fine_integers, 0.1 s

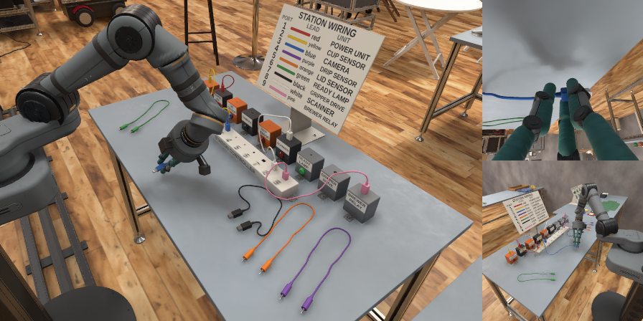R 439 -16 54, -22 59 -78, -58 -72 -38, 18. Base. Camera 180 -791 694, 45 65 -62, 82 -57 0
43918,-1611,5397,-24387,7090,5374,1842,0,0,0

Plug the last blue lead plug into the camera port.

43262,-7844,5347,-25220,4883,6025,8,1,-21,-2
